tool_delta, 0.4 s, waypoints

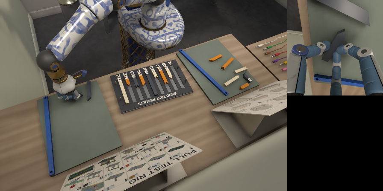R -311 723 411, 0 100 3, 3 3 -100, 9, tips 0 -18 145, 5 8 141, -6 8 141. Base. Camera 751, 2 87 50, 100 -3 0

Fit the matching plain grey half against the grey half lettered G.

R500499470500500501491t500521488i485486488m516486488 B500500500
